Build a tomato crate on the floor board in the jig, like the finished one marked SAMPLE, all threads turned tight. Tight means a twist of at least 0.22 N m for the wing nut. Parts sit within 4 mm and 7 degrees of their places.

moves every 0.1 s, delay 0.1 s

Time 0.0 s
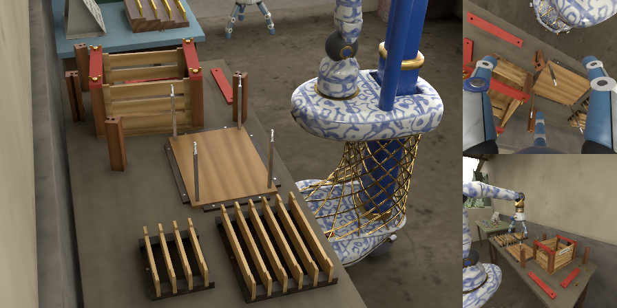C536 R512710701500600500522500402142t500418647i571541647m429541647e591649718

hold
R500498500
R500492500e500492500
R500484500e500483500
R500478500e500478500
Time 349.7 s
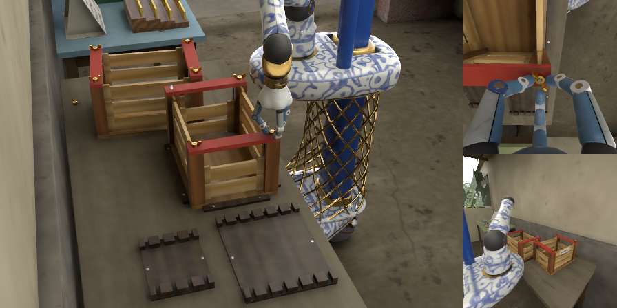C536 R528739597500600500597500476022t500481646i516509645m483510646e527655675

R500500500500502500500
R499500500500515500500
R498500500500530500500
R497499500500536500500
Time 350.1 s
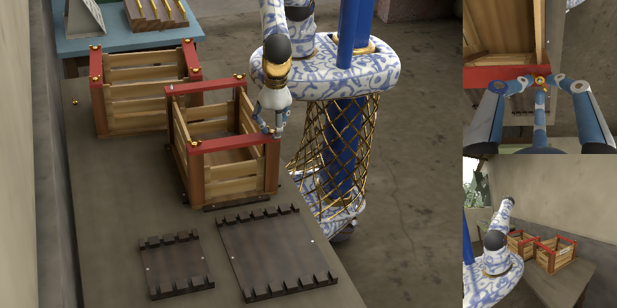C536 R528739597500600500595500467024t500480647i517510646m482510646e528654675

R497499501500537500500
R496500501500537500500
R497500502500537500500
R498499502500537501500
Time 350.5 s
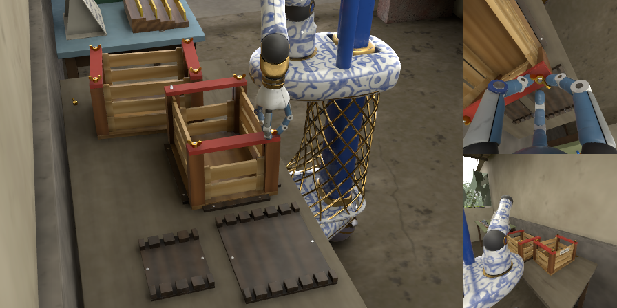C536 R527739597500600501564500423025t500480647i518510646m482510646e530653675

R498500502500537501500
R498500503500538500500
R499499503500537500500
R499499503500537500500
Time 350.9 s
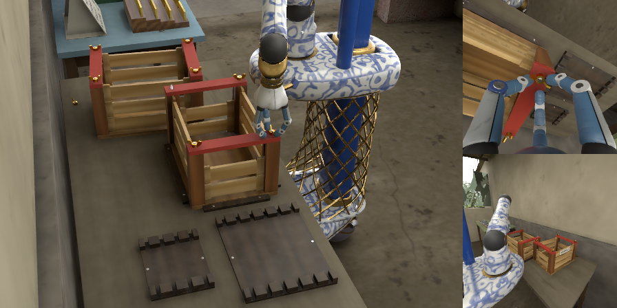C536 R525739598500600501513501401025t500480647i518510646m482510646e533652675

R499499503499537500500
R500500503499537500500
R500500504500537500500
R501499503500537500500i499500500
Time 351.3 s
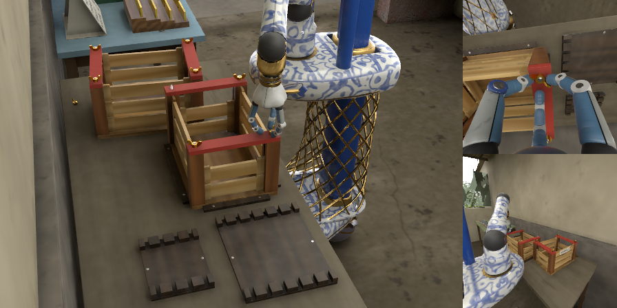C536 R525739600500600500458500409025t500480647i518510647m482510646e536650676

R501499503500537500500
R502500503500537500500
R502500503500537500500
R503500503500537500500i498500500
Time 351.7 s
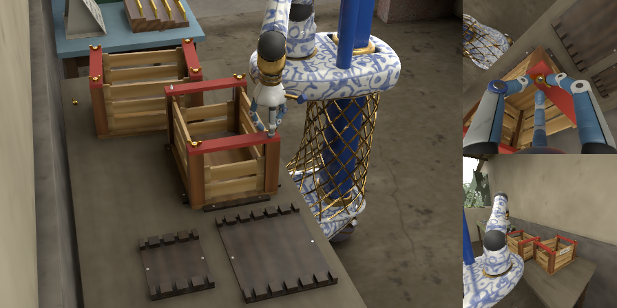C536 R525739601500600500416500445026t500480647i519510647m482510646e540649676

R503500502500538500500t500499500
R503499502500538500500
R503499501500537500500
R503500501500537500500i496499499
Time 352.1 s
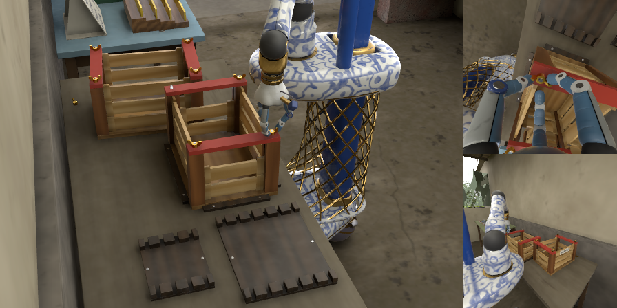C536 R526739602501600500400501498027t500479647i520511648m482510646e544647676

R503500500501537501500i495500498
R503500500501537501500i494500498
R502501499500536500500i492500497
R501500499499528500500i490500497
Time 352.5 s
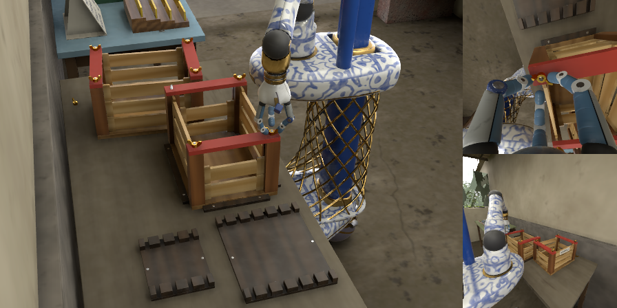C536 R528739603500600501414500551028t500480646i523510648m482510646e548647676

R499500500500500500500i489500497
R498500500i487500496
Ri486500496
Ri487500496
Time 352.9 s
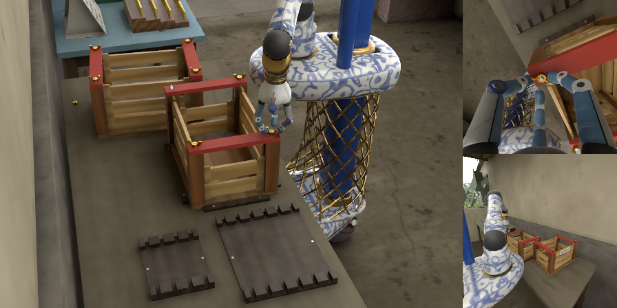C536 R528739603500600500421500561028t500479646i522510648m482510646e549647676

Ri486500496
hold
R499499500500493500500i485500495
R497499500500481500500i484500495
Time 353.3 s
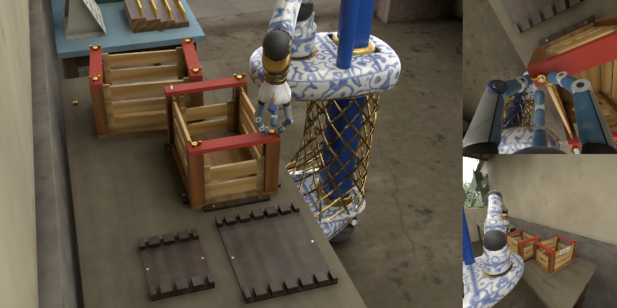C536 R528739603500600500420500560027t500479646i521510648m482510646e549647676

R496498500500475500500
R496496501500474500500i487499495
R498490501500477500500
R499484501500484500500t500501500i492498496
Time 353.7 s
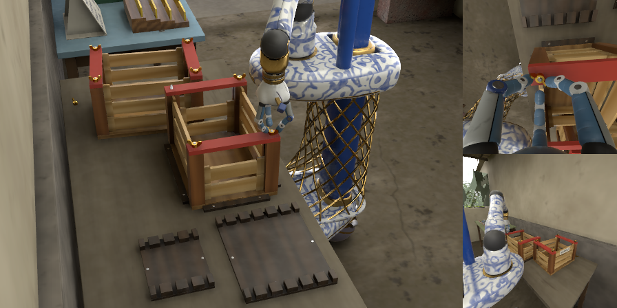C536 R527738602500600500404500528024t500479647i513512646m482510646e546647676

R500485501500491500500i494498497
Ri503499501
R499499500500499500500i509500503
Ri509500503
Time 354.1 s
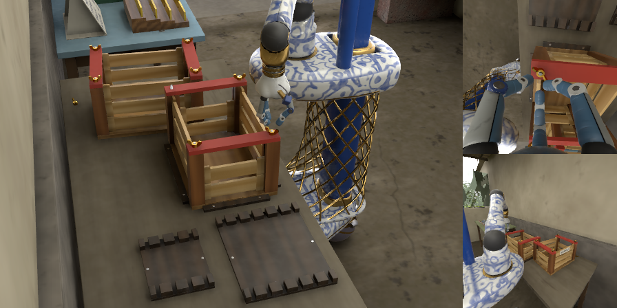C536 R527733602500600500401500516020t500480647i509510644m482510646e545646678

Ri507501502
R497499503500496500500t500494500i508503501m495503500
R491499506500490500500t500492500i508504501m494504500
R483498511500481500500t500494500
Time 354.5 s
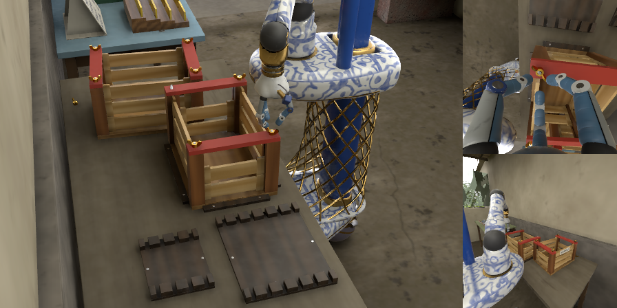C536 R526733603500600500401500512030t500476647i519511646m480511646e545646678

R477497516500471500500m497502500
R472496519500465500500
R469496520500462500500
R469496521501462500500
